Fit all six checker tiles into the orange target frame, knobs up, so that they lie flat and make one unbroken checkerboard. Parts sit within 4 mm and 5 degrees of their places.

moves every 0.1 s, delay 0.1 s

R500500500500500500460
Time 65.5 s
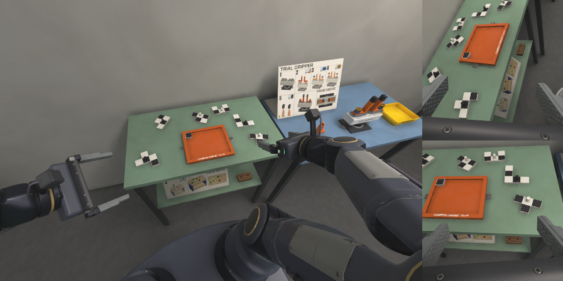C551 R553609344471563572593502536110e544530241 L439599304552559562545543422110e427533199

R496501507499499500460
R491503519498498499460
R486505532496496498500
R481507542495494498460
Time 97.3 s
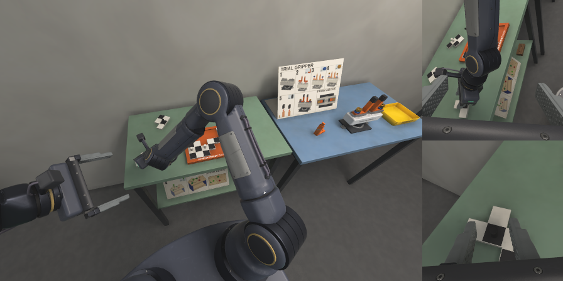C551 R422663363446566552569500573040e505564336 L439599304552559562545543422110e428533199

R496519504500500501488
R498515502
R499510502
R500505500
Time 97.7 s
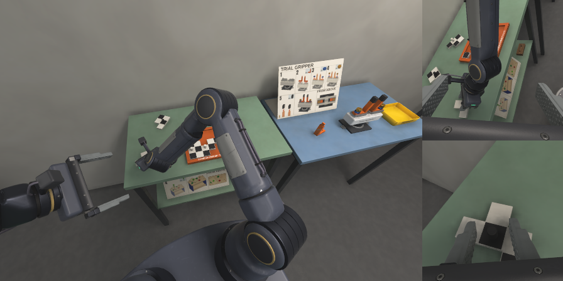C551 R420670365445566551569500573040e503571339 L439599304552559562545543422110e428533198

hold
hold
R501499500500500500472
hold
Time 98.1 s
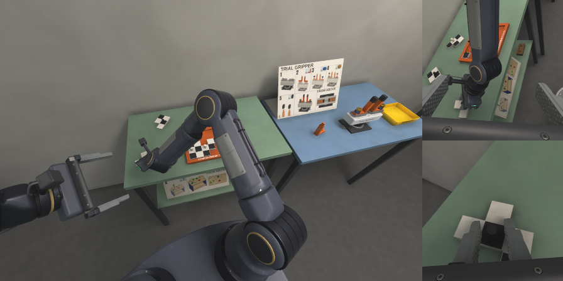C551 R420671365445566551569500573021e503573340 L439599304552559562545543422110e428533198

hold
hold
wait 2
R501486499
R503473501
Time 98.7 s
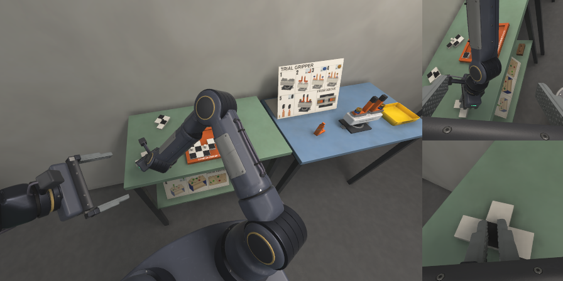C551 R420671365445566552569500573012e503573340 L439599304552559562545543422110e428533198

R515467507500502500500
R530469515500503500500e525470491
R542479521500504500500
R547491524500505500500
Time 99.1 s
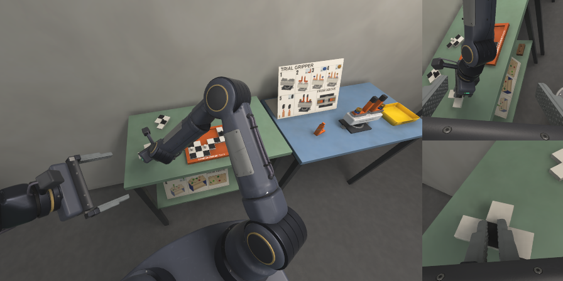C551 R429658370447566553571500571012e510562336 L439599304552559562545543422110e428533199

R550499526500506500500
R549500525500505500500
R550500526500505500500
R549500525500506500500
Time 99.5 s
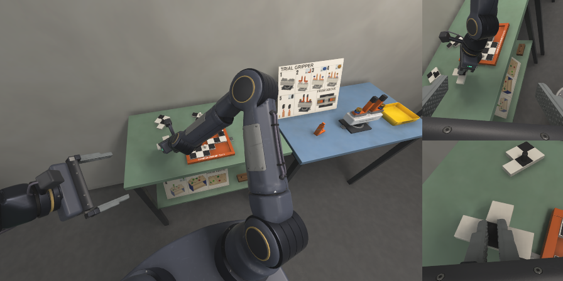C551 R449657380451566557576500565012e525559339 L439599304552559562545543422110e428533198

R550500525500506500500
R549501525501505500500
R545505523501505500500
R540511521500505500500
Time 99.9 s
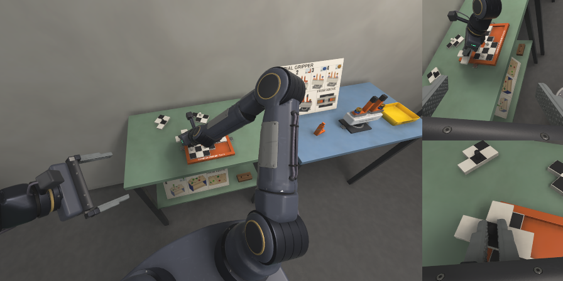C551 R470658392456566561581500559012e541559340 L439599304552559562545543422110e428533198

R526514513
R513515506e507513507
R504509501
R501503499
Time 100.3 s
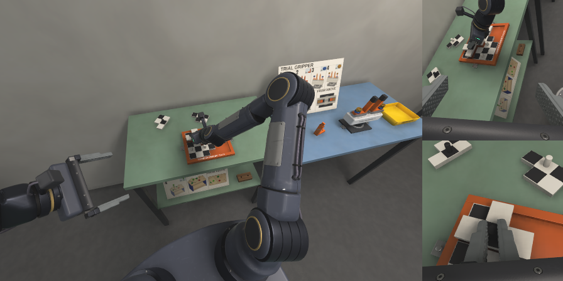C551 R479664397458566562583500556012e549563342 L439599304552559562545543422110e427533198

hold
hold
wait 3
R499499499
hold
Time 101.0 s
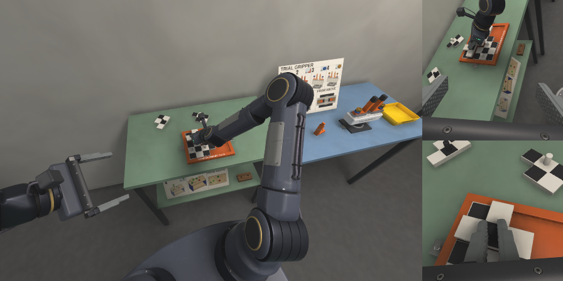C551 R479664397458566562583500556012e549564342 L439599304552559562545543422110e428533198

hold
hold
R501500499
R501502499
R500503499
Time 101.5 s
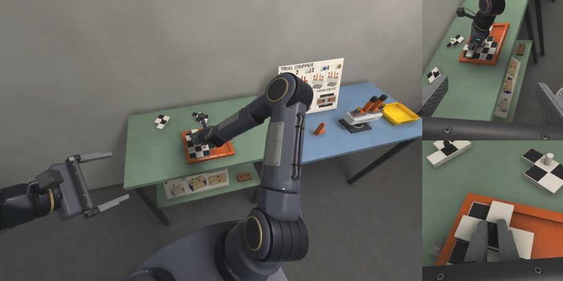C551 R479665397458566562583500556012e549564343 L439599304552559562545543422110e428533198

R500503499
R500504499
R500504499
R500504499
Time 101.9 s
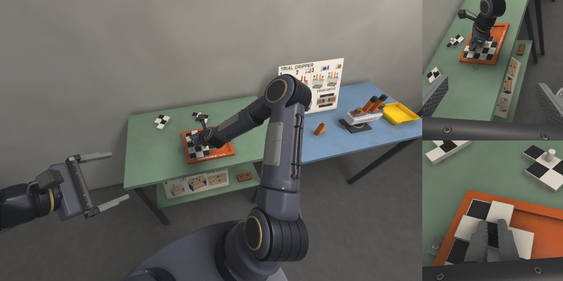C551 R479667396458566562583500556012e549566344 L439599304552559562545543422110e428533198

R500505499
R500504499
R500503499
hold
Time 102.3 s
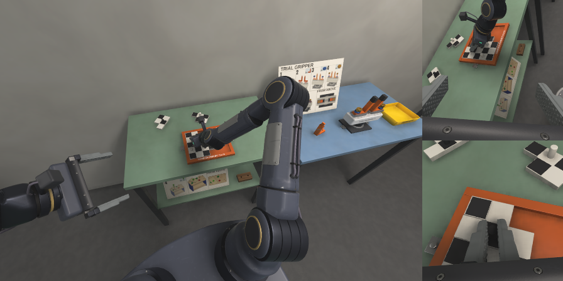C551 R479669396458566562583500556012e549568345 L439599304552559562545543422110e428533198

hold
R500500499500500500513
hold
hold
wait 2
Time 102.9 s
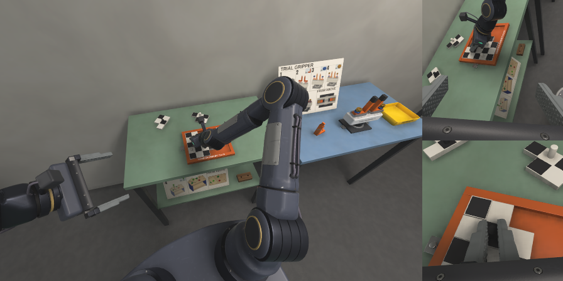C551 R479669396458566562583500556017e548568345 L439599304552559562545543422110e427533198

hold
R501497499
R502487498
R504476499500501500516
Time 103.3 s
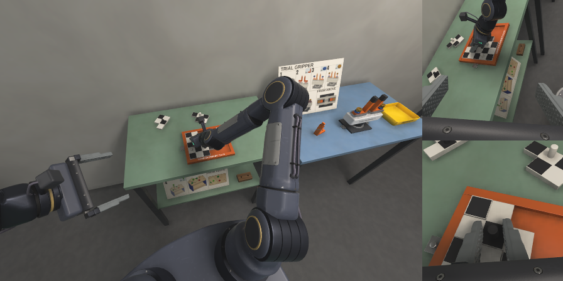C551 R479669396458566562583500556025e549568345 L439599304552559562545543422110e428533198

R506470513500503500500
R507470529501506501500
R507480543501508501500
R507490550501508500500
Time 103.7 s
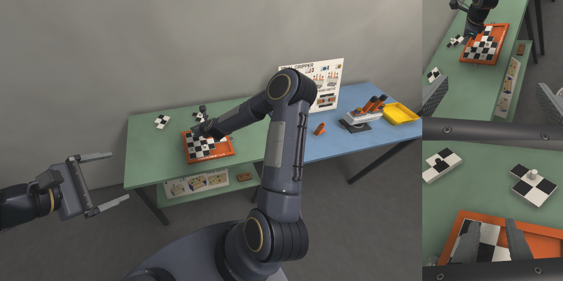C551 R481657405461565565586500551039e548560340 L439599304552559562545543422110e428533199

R506497552501508500500
R505500551502509501500
R504504549502508501500
R503508543501507500500
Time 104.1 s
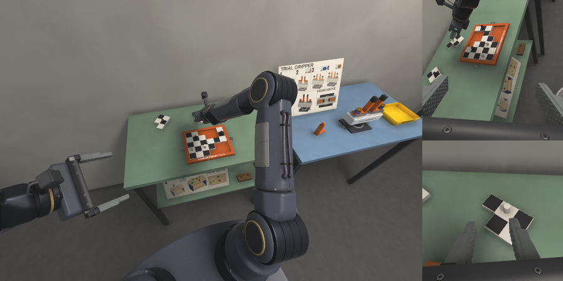C551 R483656427469564570592500540041e538562342 L439599304551559562545543422110e428533198

R501510531
R498510519501502500500
R500506508
hold
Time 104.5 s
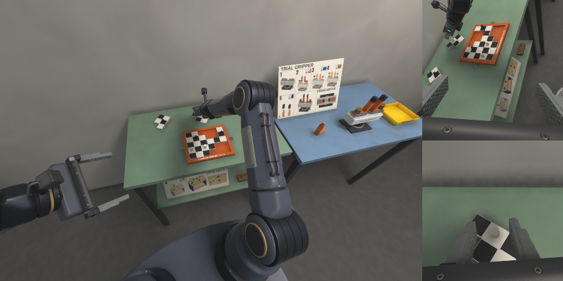C551 R483660439473563572594500535041e528570346 L439599304552559562545543422110e428533198

hold
hold
R500507502
R499514505
R499519506
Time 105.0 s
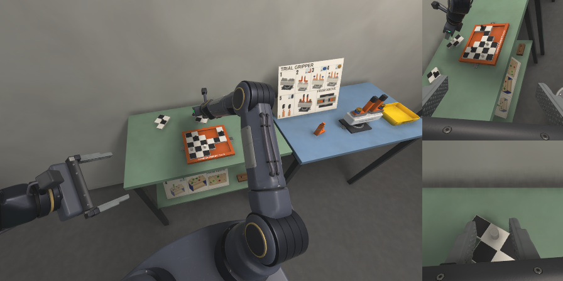C551 R483661440473563573594500535041e528572347 L439599304552559562545543422110e428533198

R499519505500500500488
R499515503
R499510501
R500504500
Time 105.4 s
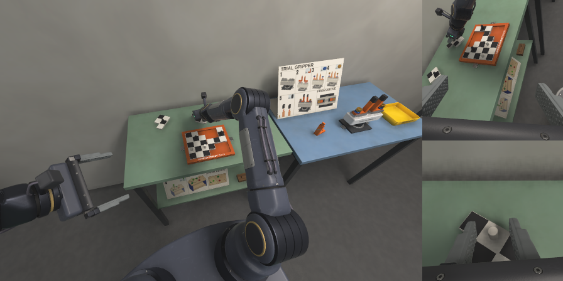C551 R483669442473563572594500535041e528579350 L439599304552559562545543422110e428533198

hold
hold
R500500499500500500472
hold
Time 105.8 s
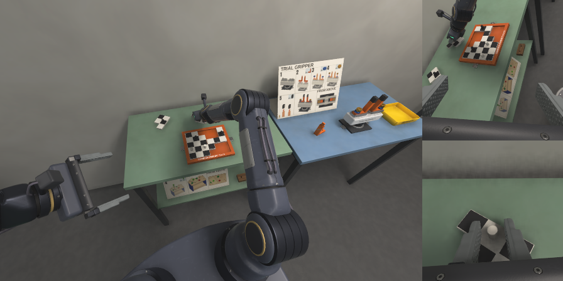C551 R483671442473563573594500535029e528580351 L439599304552559562545543422110e428533198

hold
hold
R501499499
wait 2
R500486499
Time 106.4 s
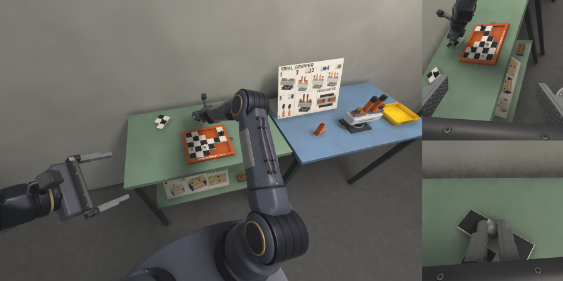C551 R483671442473563572594500535012e528580351 L439599304552559562545543422110e428533198

R501474497
R505466486500495500500
R509469472500488500500
R513480463500484500500
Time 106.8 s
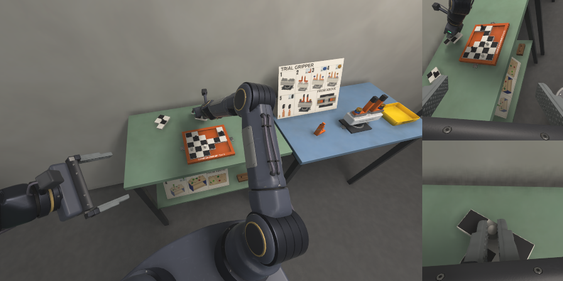C551 R484661438469563571592500540012e530573348 L439599304552559562545543422110e428533198

R512492460500482500500
R512498457500481501500
R512500457500481501500
R512505459500481500500
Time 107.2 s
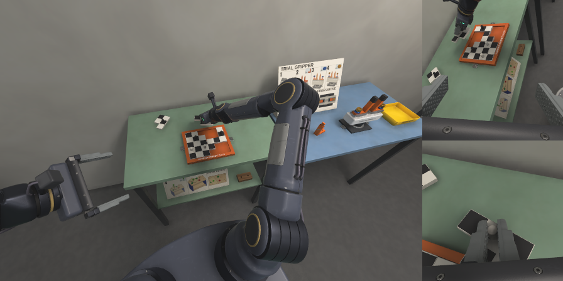C551 R488658424455564562581500559012e555569344 L439599304552559562545543422110e428533198

R511510463500483500500
R507515475500489501500
R503515488500495501500
R501510495
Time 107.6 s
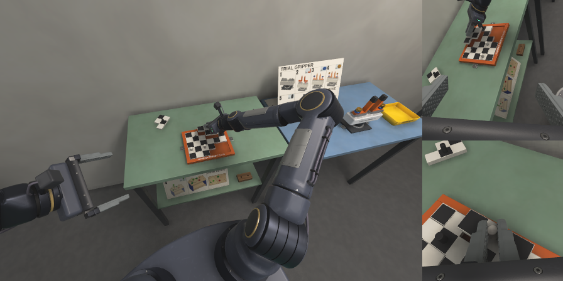C551 R493663409441563550565500576012e573575340 L439599304552559562545543422110e427533198

hold
hold
hold
R500500500
R500502500501500499500
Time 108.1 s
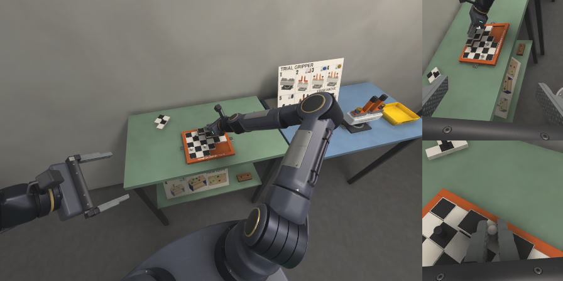C551 R493664408441563550565500576012e574578341 L439599304552559562545543422110e427533198

R500503499
R500503499
R500503499
R500504499
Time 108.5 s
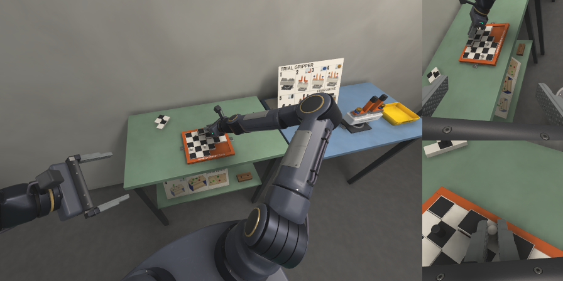C551 R493666409441564550565499576012e574579341 L439599304552559562545543422110e427533198

R500505499
R500505499
R500503499
R500502499
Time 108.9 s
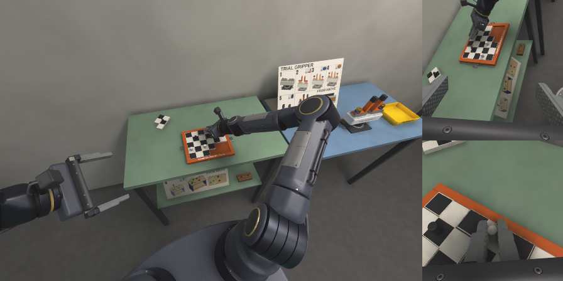C551 R493668409441564550565499576012e575581342 L439599304552559562545543422110e427533198

hold
hold
R500500499500500500514
hold
hold
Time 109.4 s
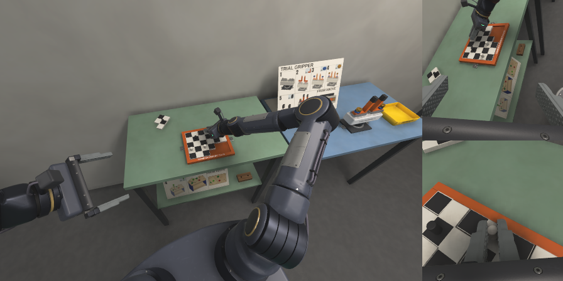C551 R493669409441563550565500576012e575582342 L439599304552559562545543422110e427533198

hold
R501497499
R502487497
R501476497500500500515
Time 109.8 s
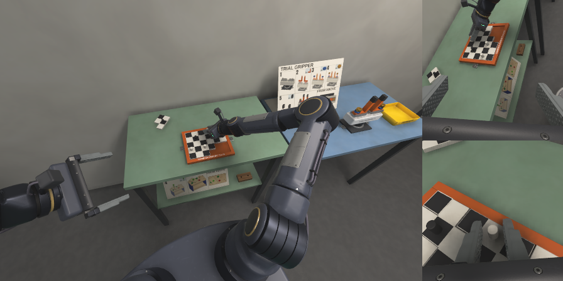C551 R493669408441563550565500576026e575582342 L439599304552559562545543422110e427533198

R487470500
R471471505500499500500
R459480509
R453490512
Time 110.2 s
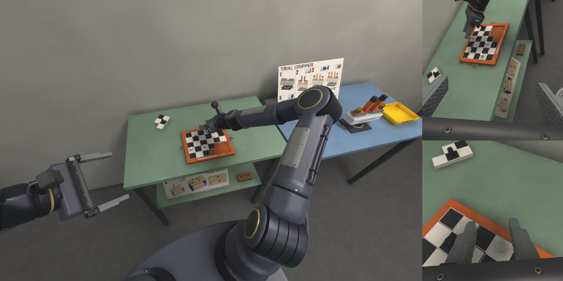C551 R487658409441563550564500577041e568571341 L439599304552559562545543422110e427533198

R451496513501499500500
R450497513
R450498513
R451498513500499501500
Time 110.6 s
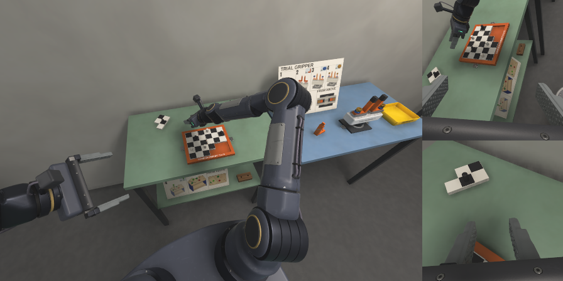C551 R467656415440563549563500578041e548570346 L439599304551559562545543422110e427533198

R452500514
R451502515e450514503
R454505514501500500500e453519502
R460508513e457521500
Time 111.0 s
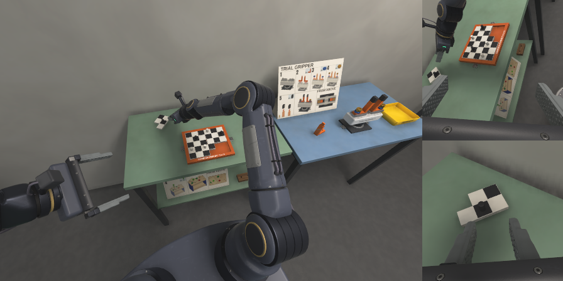C551 R448656420439563548562500578041e526573348 L439599304551559562545543422110e428533198

R472510510e468520499
R485509507e482517501
R495506504e493511502
Re498504501
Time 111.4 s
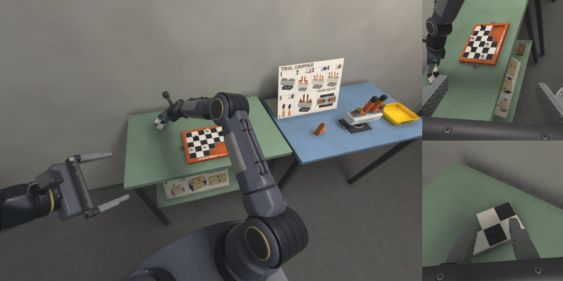C551 R433660426439563549562500578041e513581347 L439599304552559562545543422110e428533198

hold
hold
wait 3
R502499500
hold
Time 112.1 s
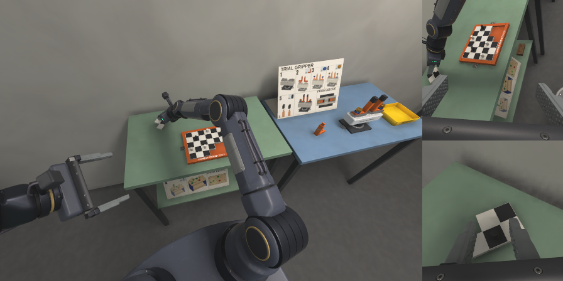C551 R432661426439562549562500578041e512582348 L439600304552559562545543422110e428533198

hold
hold
R499506501500499500500
R497513503
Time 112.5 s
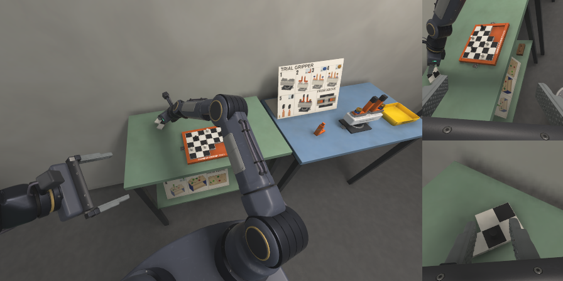C551 R433661426439562549562500578041e512582348 L439600304552559562545543422110e428533198

R496519503
R496519503500500501488
R497515502
R499509501
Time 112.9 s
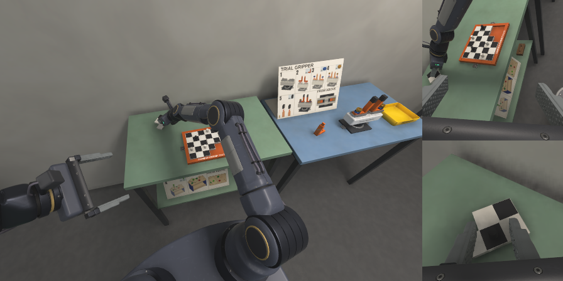C551 R431668428438562548561500579041e511590350 L439600304552559562545543422110e428533198

R500504500
hold
hold
R500499499500500500472
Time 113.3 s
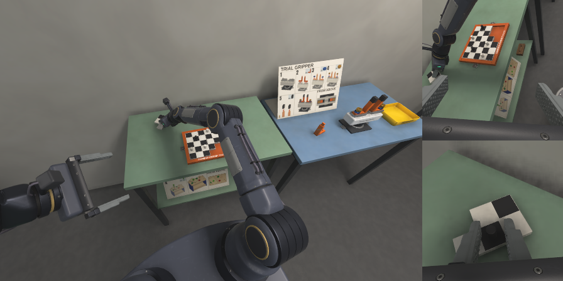C551 R430671428438562548562500579029e510593350 L439600304552559562545543422110e428533198

hold
hold
R501499499
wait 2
R501486499
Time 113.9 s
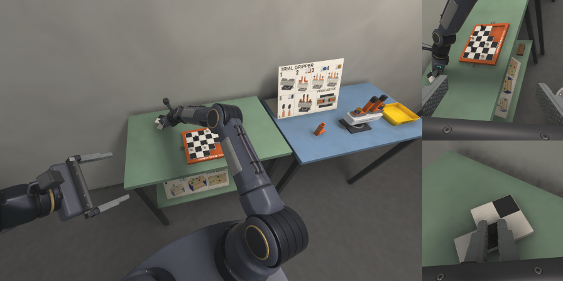C551 R430671428438562548562500579012e510593350 L439600304552559562545543422110e428533198

R503472497501501500500
R515465490501506500500
R530470481500511500500
R542480475500514500500
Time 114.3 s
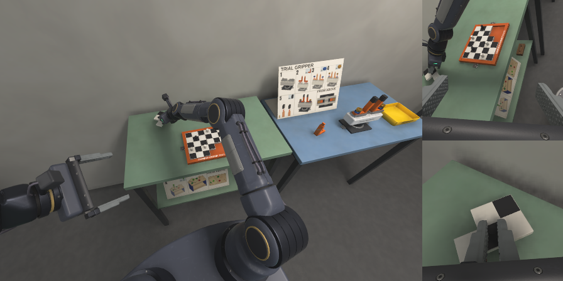C551 R432662426440562551564500577012e512583348 L439600304552559562545543422110e428533198

R546492471499516500500
R548499470499517500500
R550500469500518500500
R550500469500518500500
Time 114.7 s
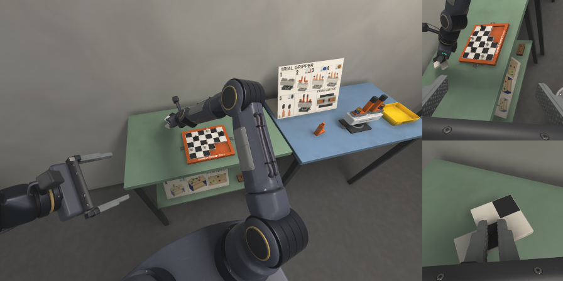C551 R451657415452562562580500560012e521566343 L439600304552559562545543422110e428533198

R550500469500518499500
R549501469500518499500
R550501468500518500500
R550501470500518500500e509487490
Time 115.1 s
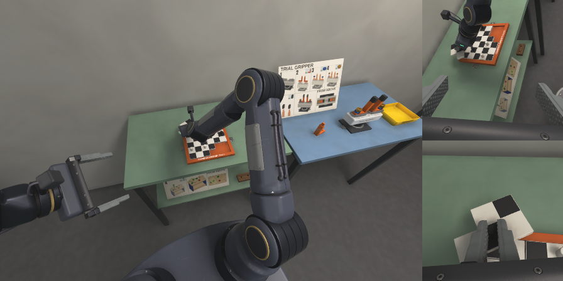C551 R469657404468562572591500541012e529557338 L439600304552559562545543422110e428533198

R550501470500518500500
R549500469500518500500
R549501468500518500500
R548506470500517500500
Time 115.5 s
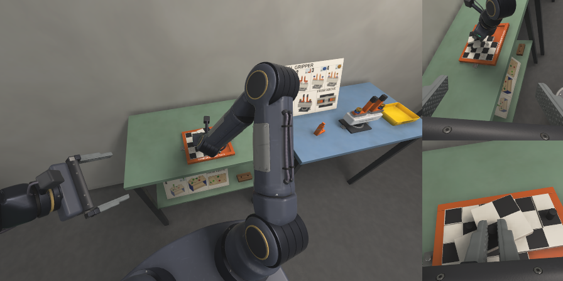C551 R493657389490562578599501513012e534552334 L439599304552559562545543422110e428533199

R543510473500516500500
R529515482500511500500
R514516491500505499500
R505511497
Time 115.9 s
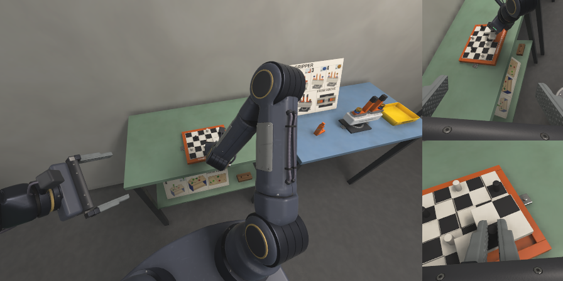C551 R509660379505562578600501493012e536553335 L439599304552559562545543422110e427533199

R501503499500501500500
hold
R500499499
hold
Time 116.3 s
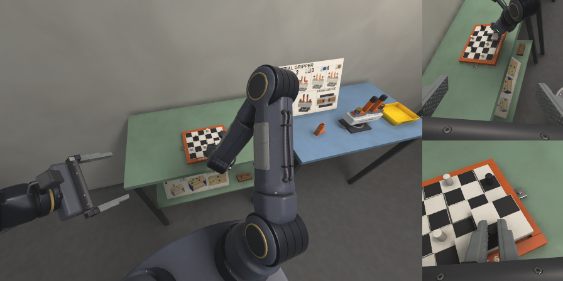C551 R511664378508562578599500490012e535555337 L439599304552559562545543422110e427533199

hold
R500501499
R500502499
R500503499
R501503499
R501504499
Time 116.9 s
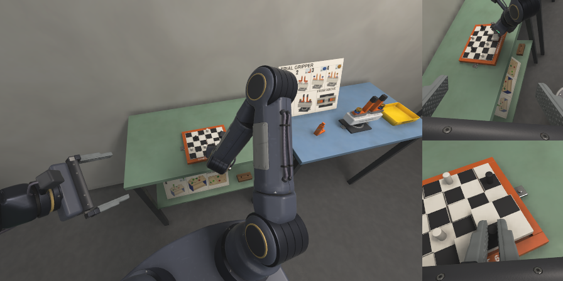C551 R511665378508562578599500490012e534556338 L439599304552559562545543422110e427533199

R501505499
R501505499
R501504499
R501503499
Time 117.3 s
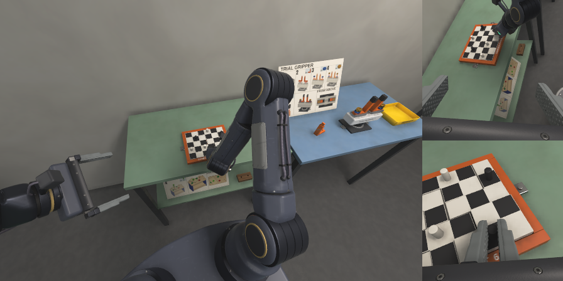C551 R511668378508562578599500490012e534559340 L439599304552559562545543422110e428533199

R500503499
hold
hold
R500500500500500500514
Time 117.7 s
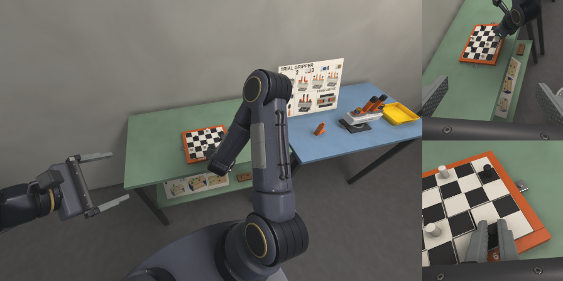C551 R511669378508562578599500490012e533560341 L439599304552559562545543422110e427533199

hold
hold
hold
R501497498
R501485495e501486489
